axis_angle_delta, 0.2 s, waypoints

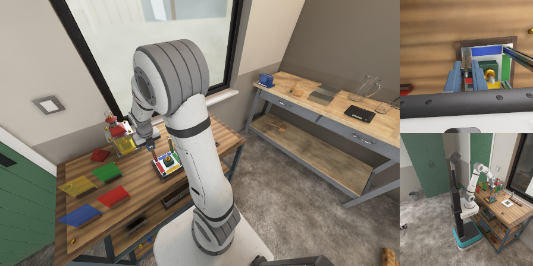R 508 71 158, 14 1 -99, 5 -100 0, 15. Base. Camera -8 105 707, 60 -39 -70, -55 -83 0

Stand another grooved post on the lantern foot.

position: 0.0 0.0 -0.3; rotation: 0.96 -0.28 0.09 0.5; gripper: 2.8
base: 0.0 0.0 0.0
